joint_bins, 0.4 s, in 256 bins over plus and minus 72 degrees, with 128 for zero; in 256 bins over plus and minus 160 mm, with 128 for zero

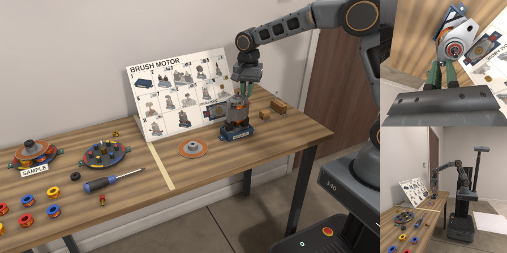R joints 65 22 94 0 65 71, 258 -421 173, -1 2 -100, 70 -71 -2, 14. Torso joints 433. Base. Camera 777 345 634, -29 -78 -56, -92 39 -6

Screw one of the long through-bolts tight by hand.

128 128 127 128 128 123 0 128 128 128 128
